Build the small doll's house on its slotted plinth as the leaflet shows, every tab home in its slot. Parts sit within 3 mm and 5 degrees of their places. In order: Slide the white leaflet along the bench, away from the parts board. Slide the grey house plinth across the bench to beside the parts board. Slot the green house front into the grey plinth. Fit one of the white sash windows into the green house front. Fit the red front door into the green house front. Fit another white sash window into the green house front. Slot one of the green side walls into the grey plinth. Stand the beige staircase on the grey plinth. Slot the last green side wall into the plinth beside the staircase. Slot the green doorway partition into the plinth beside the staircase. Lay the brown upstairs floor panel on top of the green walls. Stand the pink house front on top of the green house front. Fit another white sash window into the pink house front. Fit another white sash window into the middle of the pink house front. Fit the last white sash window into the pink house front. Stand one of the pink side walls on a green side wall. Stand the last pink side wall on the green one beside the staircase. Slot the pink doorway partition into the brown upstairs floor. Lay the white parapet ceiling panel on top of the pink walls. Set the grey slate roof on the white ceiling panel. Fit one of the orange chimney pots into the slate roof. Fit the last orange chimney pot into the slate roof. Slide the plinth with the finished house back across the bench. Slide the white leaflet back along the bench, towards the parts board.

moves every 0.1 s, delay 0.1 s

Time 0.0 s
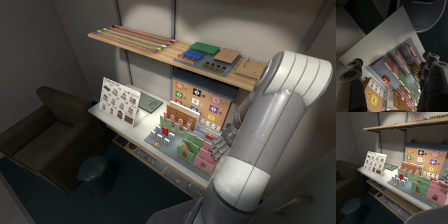C544 R588695377500600500404500471152t500408676i530590678m500590678r470590678e565546323

hold
B500500503
B500500509
B500500518
B500500528
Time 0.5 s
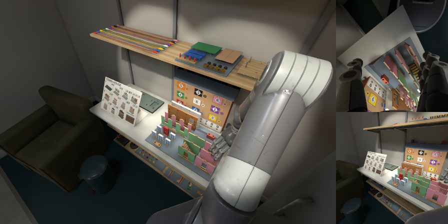C544 R587695377500600500404500471152t500408676i530590678m500590678r470590678e565546323

R499500500 B500500537
B500500545
R499500500 B500500552
B500500558
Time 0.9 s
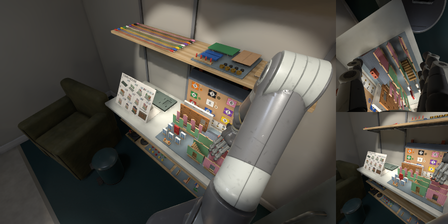C544 R587695377500600500404500471152t500408676i530590678m500590678r470590678e566546323

B500500564
B500500569
B500500573
R499500500 B500500576
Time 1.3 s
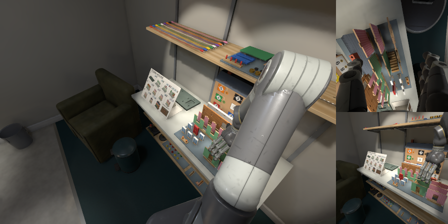C544 R587695377500600500404500471152t500408676i530590678m500590678r470590678e567546323

B500500578
B500500579
R500499500 B500500579
B500500577
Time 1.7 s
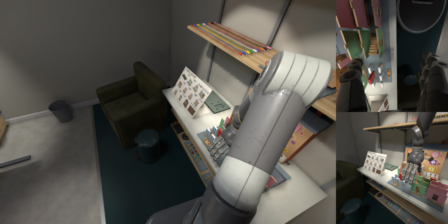C544 R587695378500600500404500471152t500408676i530590678m500590678r470590678e565546324

B500500574
B500500572
B500500567
B500500561
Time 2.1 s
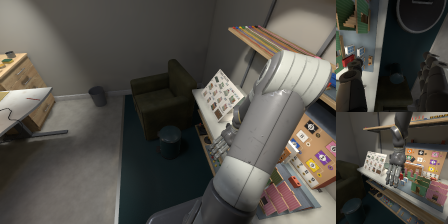C544 R587695378500600500404500471152t500408676i530590678m500590678r470590678e566546323

B500500555
R501500500 B500500548
B500500540
B500500532
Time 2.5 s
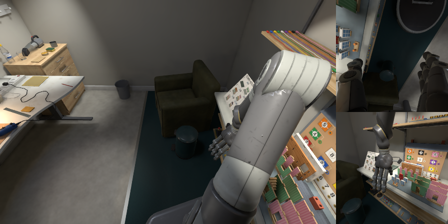C544 R587695378500600500404500471152t500408676i530590678m500590678r470590678e565546324

B500500524
R501500499 B500500515
hold
B504500498
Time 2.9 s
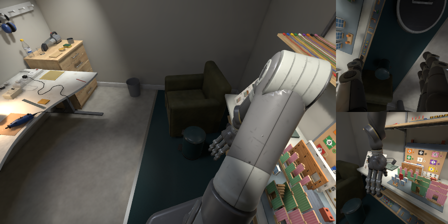C544 R587695377500600500404500471152t500408676i530590678m500590678r470590678e565546323

B511500493
B519500489
B526500485
B532499481
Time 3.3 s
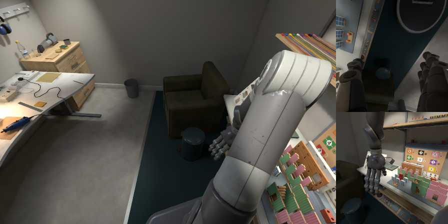C544 R587695378500600500404500471152t500408676i530590678m500590678r470590678e565546324

B539499477
R501500500 B545499475
B551499472
B556498469
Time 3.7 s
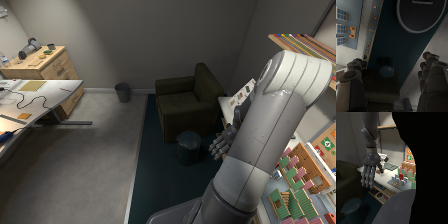C544 R588695377500600500404500471152t500408676i530590678m500590678r470590678e565546321

B560498467
B563498466
B566498464
B568498462
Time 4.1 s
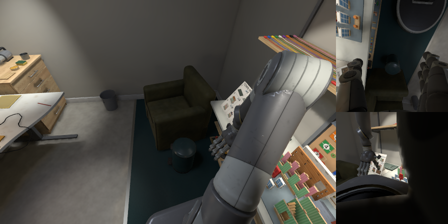C544 R588695377500600500404500471152t500408676i530590678m500590678r470590678e565546320

B569497462
B569497461
B568497463
B567498464
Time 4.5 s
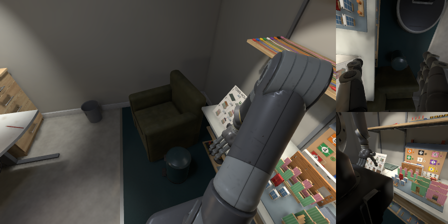C544 R588695377500600500404500471152t500408676i530590678m500590678r470590678e565546320

B565498465
B562498465
B558498468
R501500499 B553498471
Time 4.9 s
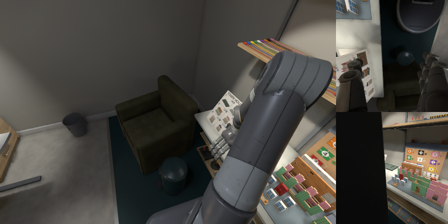C544 R588695377500600500404500471152t500408676i530590678m500590678r470590678e565546320

B548498474
B542499478
B536499481
B529499483
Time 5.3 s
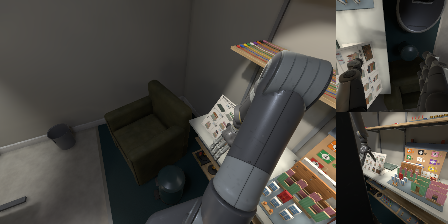C544 R588695377500600500404500471152t500408676i530590678m500590678r470590678e565546321

R499500499 B522499488
B515499493
B508499497
B502499496
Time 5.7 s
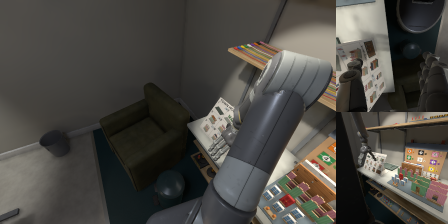C544 R587695377500600500404500471152t500408676i530590678m500590678r470590678e565546323

R501499499 B499499490
B499499480
B500499471
B500499463
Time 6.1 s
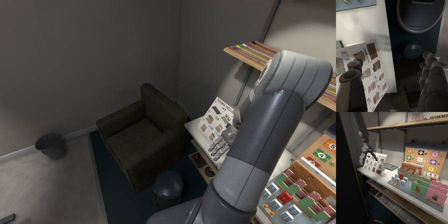C544 R588695377500600500404500471152t500408676i530590678m500590678r470590678e564546324

R501500500 B500499457
B500499450
B500499444
B500499438
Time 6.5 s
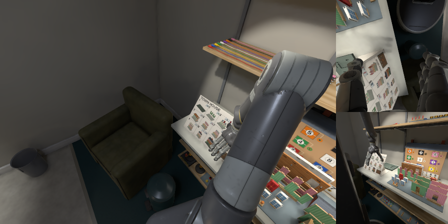C544 R588695377500600500404500471152t500408676i530590678m500590678r470590678e564546324

B500499433
B499499429
R501500499 B499499425
B500499422
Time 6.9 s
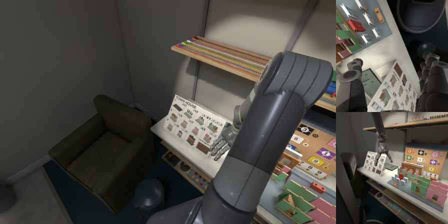C544 R588695377500600500404500471152t500408676i530590678m500590678r470590678e565546323

B500499421
B499499421
B499499421
B499499422
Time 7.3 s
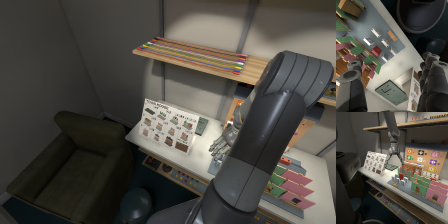C544 R588695377500600500404500471152t500408676i530590678m500590678r470590678e563546324

B499499425
B499499428
B499499432
B499499437
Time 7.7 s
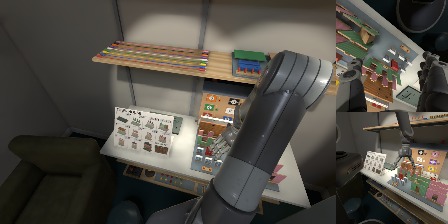C544 R588695377500600500404500471152t500408676i530590678m500590678r470590678e565546323

B499499442
R499500500 B499499449
B499499456
B499499464
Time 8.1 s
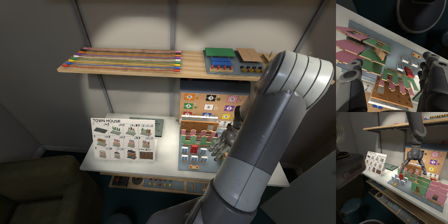C544 R588695377500600500404500471152t500408676i530590678m500590678r470590678e564546324

R499499501 B499499472
B499499480
B499499489
R499500500
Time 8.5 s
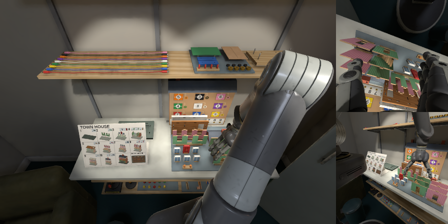C544 R588695377500600500404500471152t500408676i530590678m500590678r470590678e565546323

hold
hold
hold
B500500500
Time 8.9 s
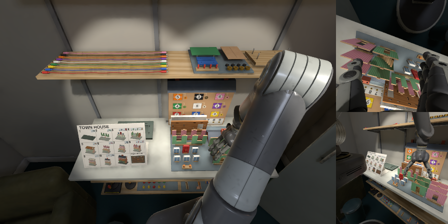C544 R587695377500600500404500471152t500408676i530590678m500590678r470590678e565546323

hold
hold
hold
hold
R497501502499506501500t500501500i500499500m500499500r500499500
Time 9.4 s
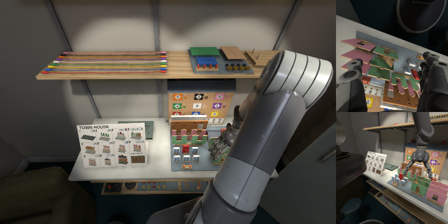C544 R587695377500600500404500471152t500408676i530590678m500590678r470590678e565546323

R493502505499513502500t500510500i500490500m500490500r500490500
R492503506498516502500t500512500i500488500m500488500r500488500
R491503507498518502500t500511499i500489499m500489499r500489499
R491503507498518503500t500508499i500490499m500490499r500490499
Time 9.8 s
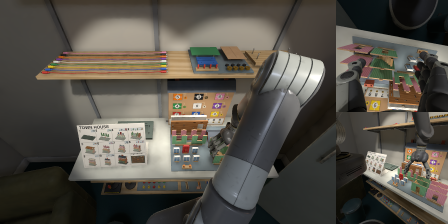C544 R584696380497600498400496494136t500419676i530578678m500578678r470578678e564548327

R491504506498518503500t500507500i500489500m500489500r500489500
R491503506497518502500t500506500i500488500m500488500r500488500
R490503506497517502500t500507500i500488500m500488500r500488500
R490503506497518502500t500507499i500488500m500488500r500488500
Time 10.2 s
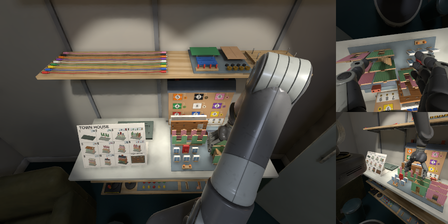C544 R580697382492600496402493519117t500425676i530566678m500566678r470566678e562549330

R491503507497518502500t500508499i500488500m500488500r500488500
R491503506497518502500t500509499i500488500m500488500r500488500
R490503506497517502500t500510500i500488500m500488500r500488500
R489503507496517502500t500510500i500488500m500488500r500488500
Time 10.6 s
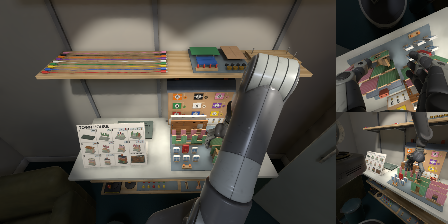C544 R575699386487599493413492549091t500436676i530550678m500550678r470550678e560552335

R489503506496518502500t500511500i500488500m500488500r500488500
R490503506496518501500t500511500i500488500m500488500r500488500
R489503506496517501500t500511500i500488500m500488500r500488500
R489503506496517502500t500512500i500488500m500488500r500488500
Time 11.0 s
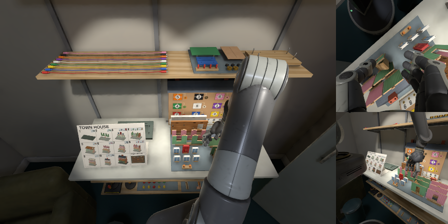C544 R570700388483598491431495572065t500448676i530536678m500536678r470536678e557555339

R489503506496518502500t500512500i500490500m500490500r500490500
R489503505495518501500t500512500i500495500m500495500r500495500
R488503505495517501500t500512500i500496500m500496500r500496500
R488502506495517501500t500512500i500498500m500498500r500498500
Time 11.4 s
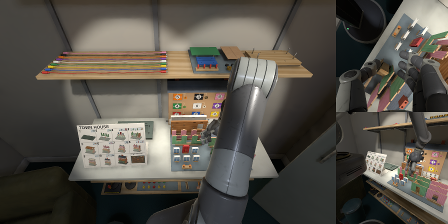C544 R566701391479597489450499587045t500459676i530527678m500527678r470527678e555557341

R488502506494517501500t500508500i500499500m500499500r500499500
R489503506494517501500t500505499i500496499m500496499r500496499
R488503506494517501500t500503500i500499500m500499500r500499500
R487503505494517501500t500504499i500498500m500498500r500498500
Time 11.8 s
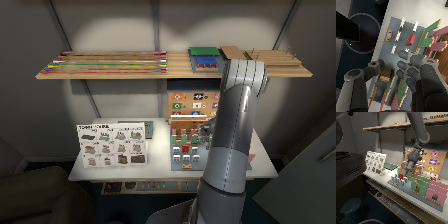C544 R561702393474596487475507597033t500468676i530525678m500525678r470525678e552559345

R488503505494517500500t500511497i500495499m500495499r500495499
R488502505494517500500t500501500i500501500m500501500r500501500
R487502505494517500500t500500501
R487502505493517500500
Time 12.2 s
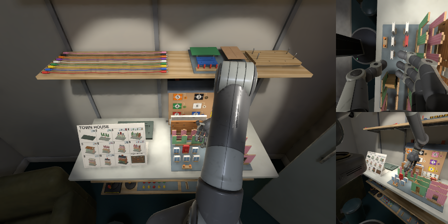C544 R555703396470594485502516599025t500474674i530523677m500523677r470523677e549562348

R487503505493517500500t500499501
R487503505493517500500
R487502505492516500500e488508508
R487502505492516500500e488509508
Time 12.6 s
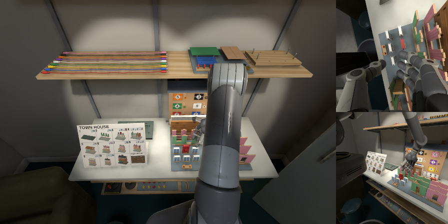C544 R549705398466592483528527592030t500472676i530525678m500525678r470525678e545565352

R486502505492516500500
R486502504492517500500
R486502504492517500500
R486502504492516500500
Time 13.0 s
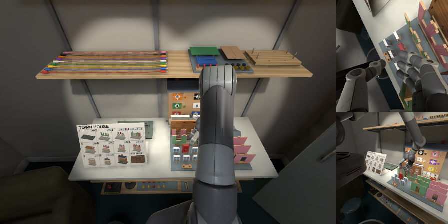C544 R543705400461590480550538578030t500472676i530525678m500525678r470525678e540569355

R486502504491516499500
R486502505491516499500
R486502504491515499500
R486502504490515499500
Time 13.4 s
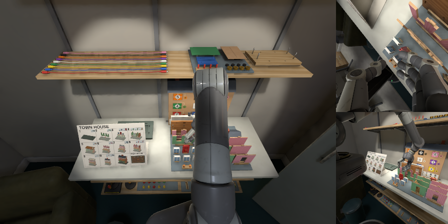C544 R536706402457587478569548554030t500472676i530525678m500525678r470525678e535573358

R485502504490516499500
R486502504491516499500
R486502504491515499500
R486502504490515499500
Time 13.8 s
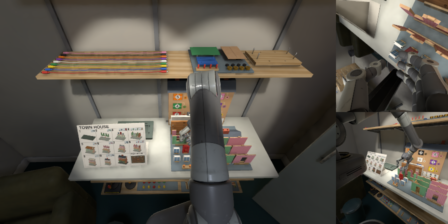C544 R530707404453585476579552531030t500472676i530525678m500525678r470525678e532576360

R485502503489515499500
R485502503489514499500
R485502504489514498500
R485502504489514498500
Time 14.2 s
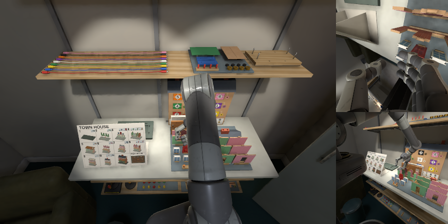C544 R522708406449581472585553499030t500472676i530525678m500525678r470525678e526582362

R485501503489514498500
R485501503489514498500
R485501503489514498500
R486502503488514498500
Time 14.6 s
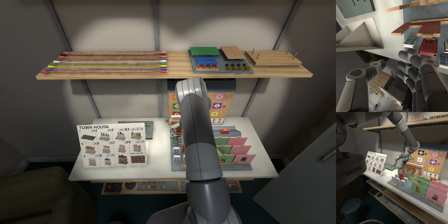C544 R515708407445578470583548471030t500472676i530525678m500525678r470525678e522586364

R485502503488514498500
R485502503488513498500
R485501503488513498500
R485501503487513498500
